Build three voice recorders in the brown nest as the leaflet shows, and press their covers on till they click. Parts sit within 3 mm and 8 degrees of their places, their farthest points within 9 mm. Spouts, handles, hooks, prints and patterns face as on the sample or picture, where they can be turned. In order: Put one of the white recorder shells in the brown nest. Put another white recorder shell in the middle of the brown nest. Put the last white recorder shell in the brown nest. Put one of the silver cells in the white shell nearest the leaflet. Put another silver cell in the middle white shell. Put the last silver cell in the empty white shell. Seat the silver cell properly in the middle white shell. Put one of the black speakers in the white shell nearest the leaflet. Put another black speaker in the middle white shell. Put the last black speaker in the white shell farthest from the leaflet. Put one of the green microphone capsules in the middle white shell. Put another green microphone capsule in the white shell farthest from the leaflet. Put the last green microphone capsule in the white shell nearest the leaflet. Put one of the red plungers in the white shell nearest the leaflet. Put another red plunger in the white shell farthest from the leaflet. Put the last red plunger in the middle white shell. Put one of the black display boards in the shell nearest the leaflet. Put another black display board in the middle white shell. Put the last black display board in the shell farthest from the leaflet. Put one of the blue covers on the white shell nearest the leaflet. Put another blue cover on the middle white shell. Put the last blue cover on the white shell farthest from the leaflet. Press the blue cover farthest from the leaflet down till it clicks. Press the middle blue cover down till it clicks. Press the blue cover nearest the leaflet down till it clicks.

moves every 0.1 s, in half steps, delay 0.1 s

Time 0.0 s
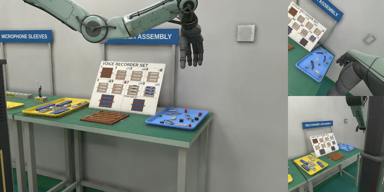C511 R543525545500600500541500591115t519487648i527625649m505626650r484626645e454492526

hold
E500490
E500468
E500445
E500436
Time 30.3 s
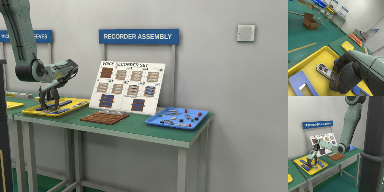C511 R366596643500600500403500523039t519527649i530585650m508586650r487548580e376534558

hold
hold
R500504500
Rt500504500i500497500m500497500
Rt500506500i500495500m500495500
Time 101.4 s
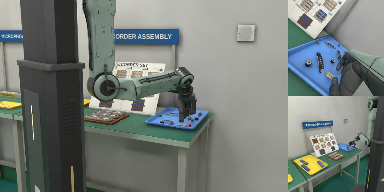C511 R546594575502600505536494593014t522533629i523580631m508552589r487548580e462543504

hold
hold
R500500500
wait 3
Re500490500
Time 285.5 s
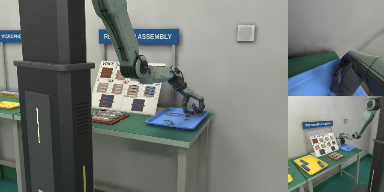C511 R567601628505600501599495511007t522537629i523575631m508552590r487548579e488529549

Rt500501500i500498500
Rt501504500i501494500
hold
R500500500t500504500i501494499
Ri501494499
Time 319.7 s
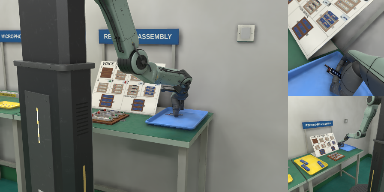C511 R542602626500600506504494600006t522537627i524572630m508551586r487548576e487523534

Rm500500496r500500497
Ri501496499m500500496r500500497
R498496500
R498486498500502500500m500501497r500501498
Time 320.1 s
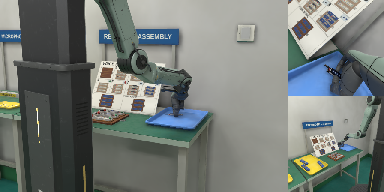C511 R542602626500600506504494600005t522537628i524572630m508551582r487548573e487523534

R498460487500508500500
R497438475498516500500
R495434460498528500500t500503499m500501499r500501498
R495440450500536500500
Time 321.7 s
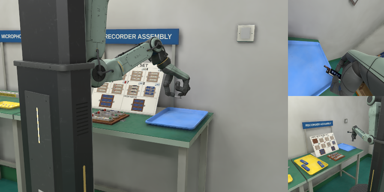C511 R536565569501600502599499513006t522537628i524572631m508553578r487550569e451529498

R495476440496542501500
R497486465498526502500
R499494484498512502500
hold
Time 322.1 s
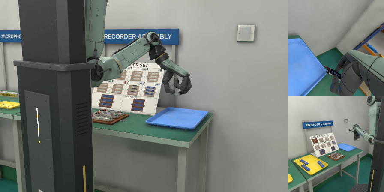C511 R535560558500600501599500487006t522537628i524572631m508553578r487550569e450529496

hold
hold
hold
B500500503
B500500507
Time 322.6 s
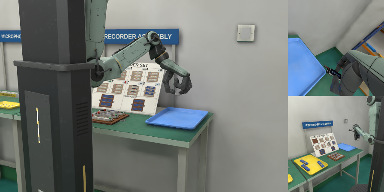C511 R535560557500600500599500486006t522537628i524572631m508553578r487550569e450529496

B500500512
B500500515
B500500519
B500500523
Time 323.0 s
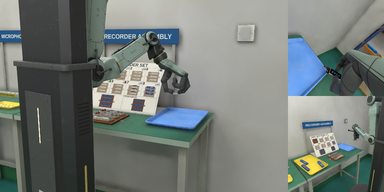C511 R533560560500600500599500489006t522537628i524572631m508553578r487550569e450529496

B500500527
B500500530
B500500534
R497500501t501503499i500497499r499501500 B500500537
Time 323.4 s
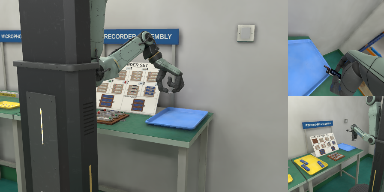C511 R527560567500600500600500497006t522537628i524572631m508553578r487550569e449529497

B500500540
Rt501504499i500496499 B500500543
B500500547
B500500550
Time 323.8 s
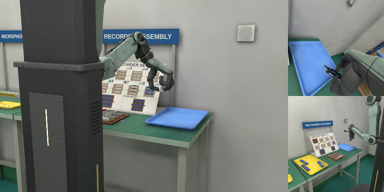C511 R517560576500600500600500510006t522537628i524572631m508553578r486551569e449529497

B500500553
B500500555
B500500557
B500500560
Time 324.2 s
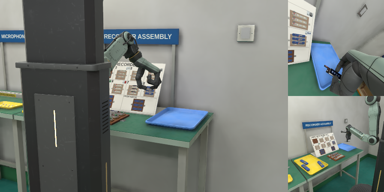C511 R502560587500600500597500526006t522537629i524572631m508553578r486551569e448529497

B500500562
B500500563
B500500565
B500500567
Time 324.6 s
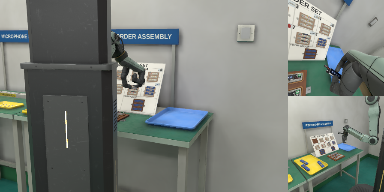C511 R483560595500600500590500544006t522537629i524572631m508553578r486551569e447529497

B500500568
B500500568
B500500569
B500500570
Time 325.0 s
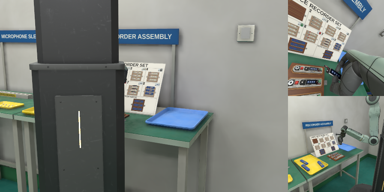C511 R461560600500600500579500561006t522537629i524572631m508553578r486551569e446529497

B500500571
B500500570
B500500570
B500500570
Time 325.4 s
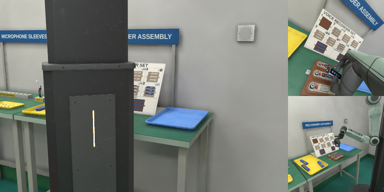C511 R437560601500600500564500577006t522537629i524572631m508553578r486551569e445529496

B500500569
B500500568
B500500567
B500500566
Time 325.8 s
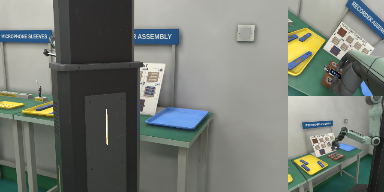C511 R414560596500600500546500589006t522537629i524572631m508553578r486551569e444529495

B500500565
B500500563
B500500561
B500500558
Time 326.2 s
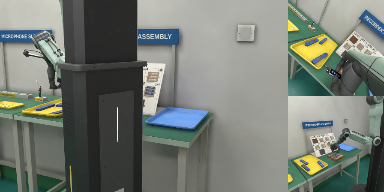C511 R393560587500600500527500596006t522537629i524572631m508553578r486551569e443529495

B500500556
B500500554
B500500551
B500500548
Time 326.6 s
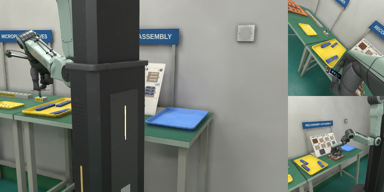C511 R377560576500600500509500600006t522537629i524572631m508553578r486551569e443529494

B500500545
B500500542
B500500539
B500500536
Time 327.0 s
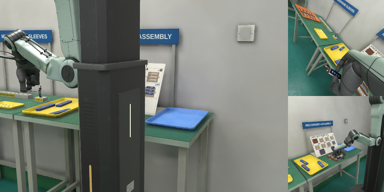C511 R366560565500600500495500600006t522537629i524572631m508553578r486551569e442529493

B500500532
B500500528
B500500525
B500500521
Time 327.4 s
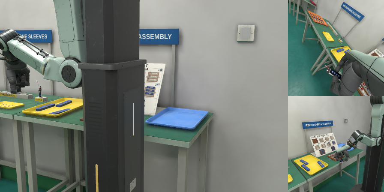C511 R360560557500600500486500599006t522537629i524572631m508553578r486551569e442529493

R502500501 B500500517
R501500503 B500500513
B500500509
B500500505
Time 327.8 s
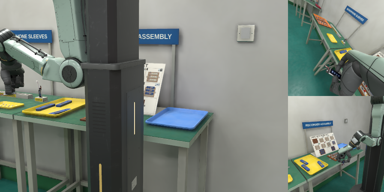C511 R356560552500600500479500598006t522537629i524572631m508553578r486551569e442529492

B501500502
B505500500
B512500499
B519500499
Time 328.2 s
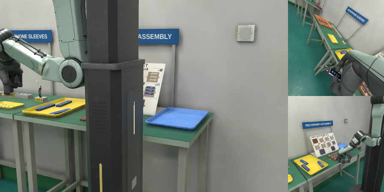C511 R354560551500600500478500598006t522537629i524572631m508553578r486551569e441529492

B526500499
B533500499
B539500500
B543500500
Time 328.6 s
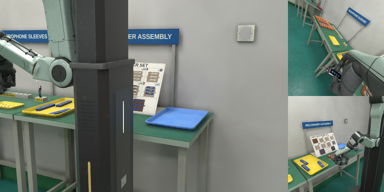C511 R344560555500600500479500598006t522537629i524572631m508553578r486551569e431529496

B548500500
B553500499
B556500499
B559500499
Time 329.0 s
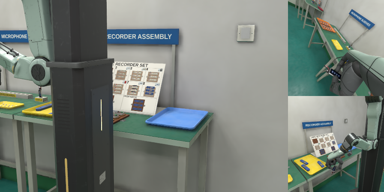C511 R324560561500600500479500598006t522537629i524572631m508553578r486551569e410529502

B561500500
B562500500
B563500499
B562500499
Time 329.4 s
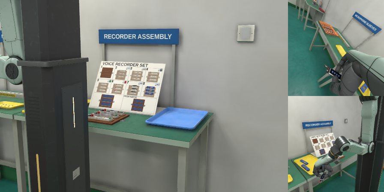C511 R301560568500600500479500598006t522537629i524572631m508553578r486551569e385529511

B560500499
B559500499
B556500500
B552500500
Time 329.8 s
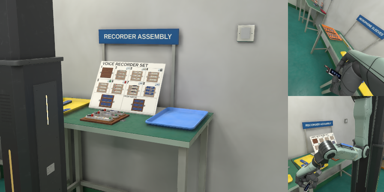C511 R272560578500600500479500598006t522537629i524572631m508553578r486551569e359529519

B548500500
B543500499
B538500499
B532500500
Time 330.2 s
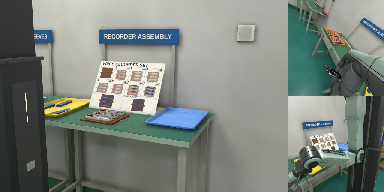C511 R253561584500600500479500598006t522537629i524572631m508553578r486551569e338529526

B526500500
B519500500
B512500500
hold
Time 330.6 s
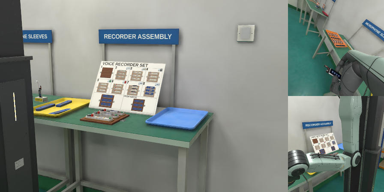C511 R240561589500600500479500598006t522537629i524572631m508553578r486551569e327529529

B500500497
B499500492
B500500486
B500500480
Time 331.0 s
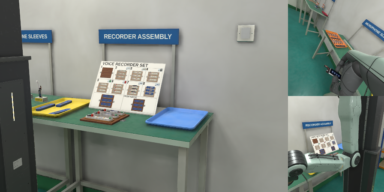C511 R240560590500600500480500598006t522537629i524572631m508553578r486551569e326529530

B500500475
R502500501 B500500469
B500500464
B500500459
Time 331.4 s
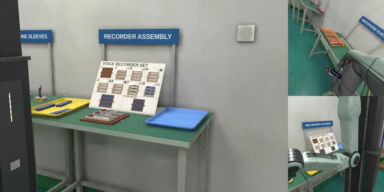C511 R244560597500600500488500599006t522537629i524572631m508553578r486551569e326529530

B500500455
B500500450
B500500446
B500500443
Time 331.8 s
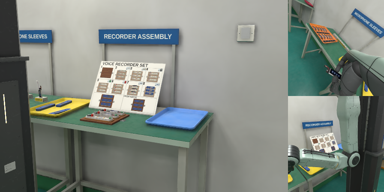C511 R253560607500600500500500600006t522537629i524572631m508553578r486551569e326529531

R502500501 B500500440
B500500438
R500500500500502500500 B500500435
B500500434
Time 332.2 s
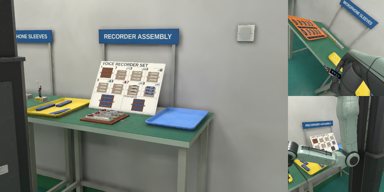C511 R271560621500600500520500598006t522537629i524572631m508553578r486551569e326529532

B500500433
B500500432
B500500432
B500500432
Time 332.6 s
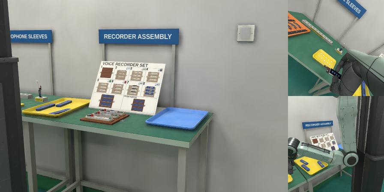C511 R291560631500600500541500591006t522537629i524572631m508553578r486551569e327529533

B500500433
B500500435
B500500437
B500500439
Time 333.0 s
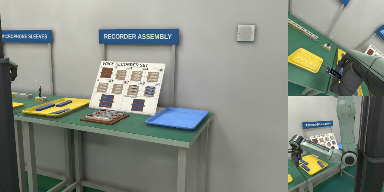C511 R314560637500600500559500581006t522537629i524572631m508553578r486551569e328529533

B500500442
B500500445
B500500449
B500500454
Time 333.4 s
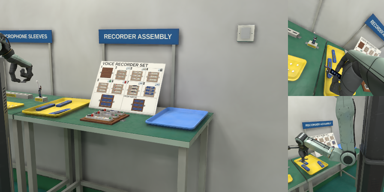C511 R334560639500600500573500569006t522537629i524572631m508553578r486551569e329529534

B500500458
B500500462
B500500467
R498500501 B500500473
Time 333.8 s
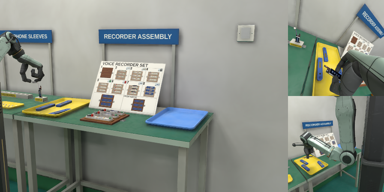C511 R348560637500600500581500558006t522537629i524572631m508553578r486551569e329529534

B500500479
B500500485
R498500501500498500500 B500500490
hold
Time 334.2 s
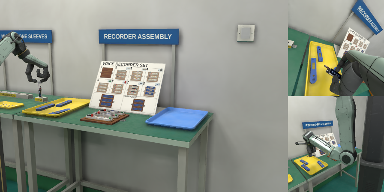C511 R356560636500600500585500553006t522537629i524572631m508553578r486551569e330529534

hold
hold
B500500500 E496500
E480500
E456500
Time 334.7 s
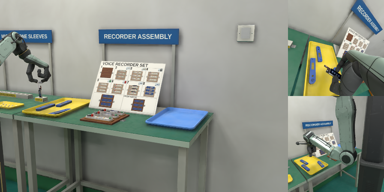C511 R356560636500600500585500553006t522537629i524572631m508553578r486551569e330529534

E427500
E400500
Rt500504498i501496498 E375500
E356500
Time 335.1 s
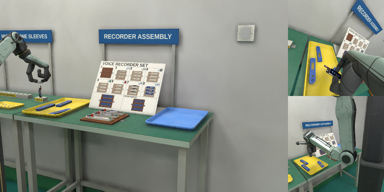C511 R356560636500600500585500553006t522537629i524572631m508553578r486551569e330529534

E342500
E336500
E336500
E342500
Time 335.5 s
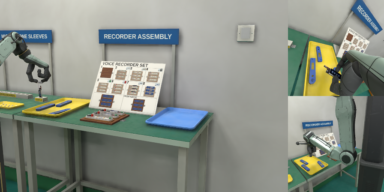C511 R356560636500600500585500553006t522537629i524572631m508553578r486551569e330529534

E356500
E375500
E400500
E428500
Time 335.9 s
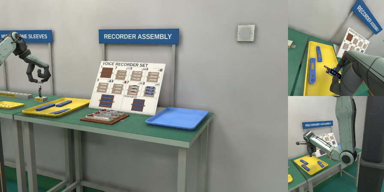C511 R356560636500600500585500553006t522537629i524572631m508553578r486551569e330529534

E458500
hold
hold
hold
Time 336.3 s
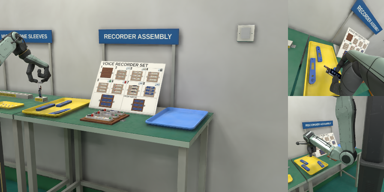C511 R356560636500600500585500553006t522537629i524572631m508553578r486551569e330529534

hold
hold
hold
R508502498500504500500
R519504496500512500500
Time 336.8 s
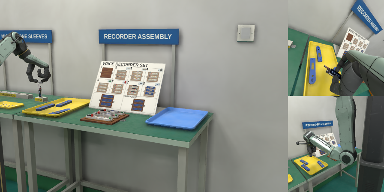C511 R356561636500600500585500552006t522537629i524572631m508553578r486551569e330529534

R550510491500528500500
R579516484501542498500
R600522478501556498500
R613526473499566497500
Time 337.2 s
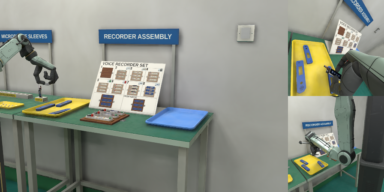C511 R367563634500600500594500535006t522537629i524572631m508553578r486551569e329530537

R614526471499570497500
R609526468499572497500
R606526466498572496500
R599526466498570496500
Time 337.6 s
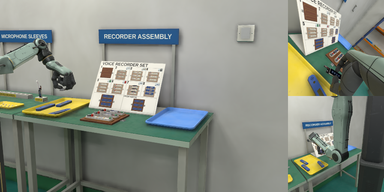C511 R391569628500600501599500483006t522537629i524572631m508553578r486551569e331530549

R594526462498570496500
R589526462498570496500
R585526461498572496500
R580526458497572498500
